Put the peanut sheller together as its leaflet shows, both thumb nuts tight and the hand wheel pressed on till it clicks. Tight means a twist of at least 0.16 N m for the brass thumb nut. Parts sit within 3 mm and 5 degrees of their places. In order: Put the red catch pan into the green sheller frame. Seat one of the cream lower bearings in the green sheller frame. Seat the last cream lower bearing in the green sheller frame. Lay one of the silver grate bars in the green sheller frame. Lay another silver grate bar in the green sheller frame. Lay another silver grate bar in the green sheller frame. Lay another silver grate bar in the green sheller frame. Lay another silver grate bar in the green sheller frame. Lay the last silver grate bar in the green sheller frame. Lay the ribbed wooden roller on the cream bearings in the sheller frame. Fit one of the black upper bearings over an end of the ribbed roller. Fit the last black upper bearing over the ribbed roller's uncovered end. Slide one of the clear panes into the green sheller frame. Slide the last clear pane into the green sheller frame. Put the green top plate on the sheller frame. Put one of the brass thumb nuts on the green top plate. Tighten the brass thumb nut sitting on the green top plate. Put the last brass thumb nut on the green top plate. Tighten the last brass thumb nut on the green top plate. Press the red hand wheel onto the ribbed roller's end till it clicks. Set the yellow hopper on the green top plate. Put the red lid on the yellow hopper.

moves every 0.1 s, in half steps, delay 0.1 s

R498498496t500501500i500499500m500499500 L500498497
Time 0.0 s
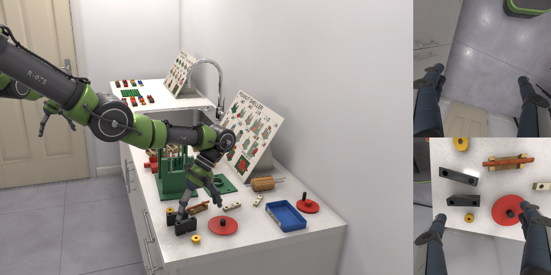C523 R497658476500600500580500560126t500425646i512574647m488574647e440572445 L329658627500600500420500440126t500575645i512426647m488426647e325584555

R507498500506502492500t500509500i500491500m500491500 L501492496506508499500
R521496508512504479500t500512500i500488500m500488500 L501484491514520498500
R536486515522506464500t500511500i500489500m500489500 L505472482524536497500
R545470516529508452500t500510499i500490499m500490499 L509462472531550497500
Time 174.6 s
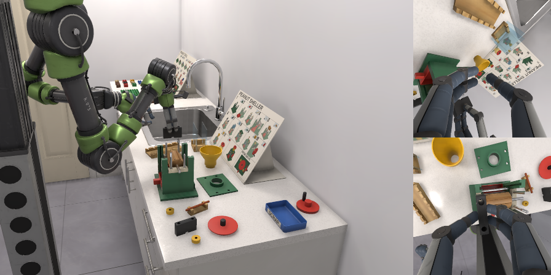C523 R469622555519598495523491403010t500487644i512514646m488514646e420619488 L442627588576564512539441571013t500516646i512485647m488486647e314596602

R499512498
R499512498
R499512498
R499510498
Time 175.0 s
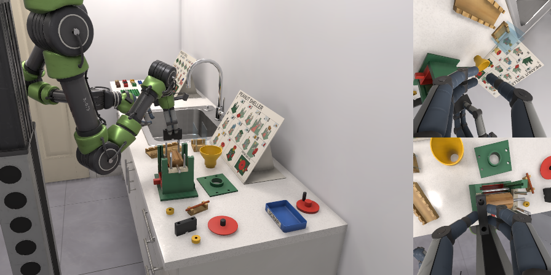C523 R469624555519598495524491403010t500487644i512514646m488514646e419619487 L442627588576564512539441571013t500516646i512485647m488486647e314596602

R499508498
hold
hold
hold
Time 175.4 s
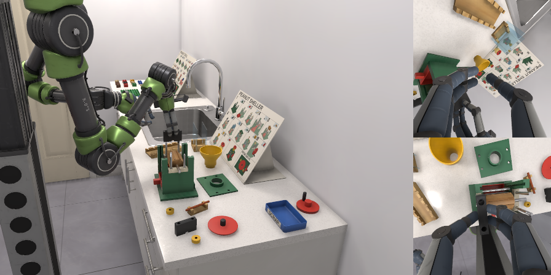C523 R469626555519598495523491403010t500487644i512514646m488514646e419619486 L442627588576564512539441571013t500516646i512485647m488486647e314596602

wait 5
R499522498
R499544498
R499564496
R497566495
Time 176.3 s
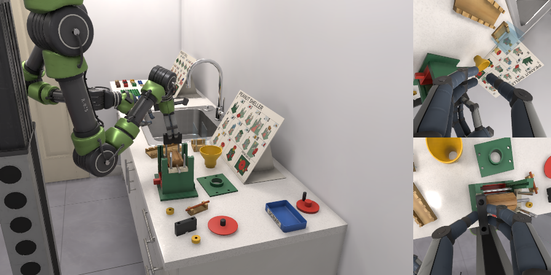C523 R469631555518598495523491403010t500487644i512514646m488514646e417620483 L442627588576564512539441571013t500516646i512485647m488486647e314596602

R499556498
R499542498
R498526499
R499512498
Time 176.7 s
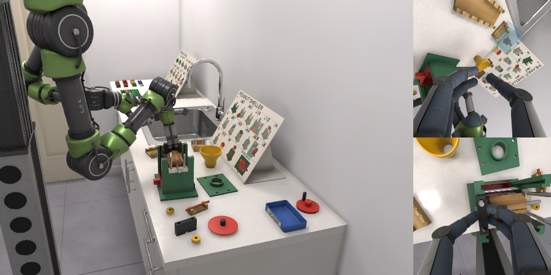C523 R469639555519598495523491403010t500487644i512514646m488513646e414620480 L442627588576564512539441571013t500516646i512485647m488486647e314596602

hold
hold
Rt500516493i500484494m500484493 Lt500504500i500496500m500496500
Rt500506498i500495498m500494498 Lt500507500i500493500m500493500
Rt500499500i500501500m500501500
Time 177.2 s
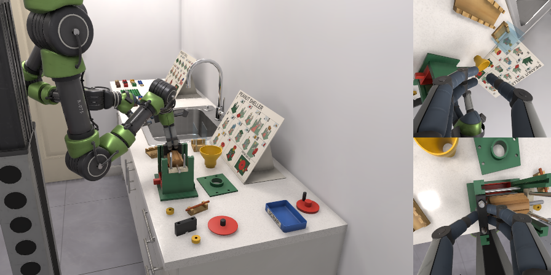C523 R469640555519598495523491403010t500486644i512514646m488514646e414620480 L442627588576564512539441571017t500518646i512484647m488484647e314596602

Rt500498500i500502500m500502500
Ri500502500m500502500
R498496499 L501498498498496499500
R499480498i500501500m500501500 L501490496490478499500
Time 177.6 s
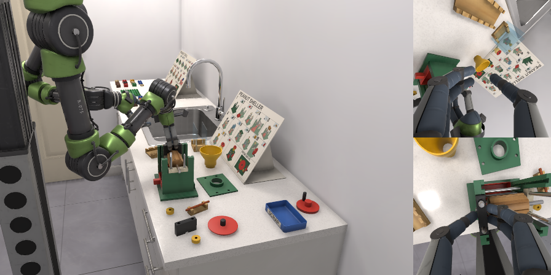C523 R469640555519598495523491403015t500484645i512516646m488516646e414620480 L442627588576564512539441571027t500523646i512479647m488479647e314596602

R499458496t500499500 L505482491478456497500
R509444476501508496500 L511476478461440490500
R519442449502518494500m500501500 L519472466447436482500
R534450410502526492500t500499500i500501500 L528470448433448471500
